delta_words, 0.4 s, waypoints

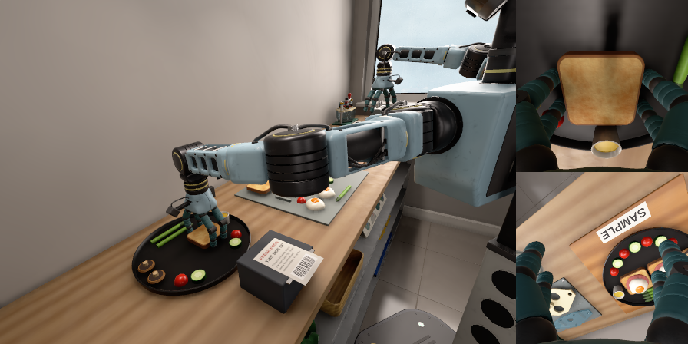R 534 199 1096, 0 100 0, -94 0 -35, 112, tips 19 -66 131, 19 66 131, -19 66 131, -19 -66 131. L -177 399 539, 0 100 0, -79 0 61, 77, tips 19 46 131, 19 -48 131, -19 -47 132, -19 46 131. Base. Camera 418, -3 39 92, 100 8 0

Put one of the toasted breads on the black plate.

R right 0 tipaway 0 L right 0 tipaway 0 open 13t500508500i500493500m500493500r500507500 B500500500
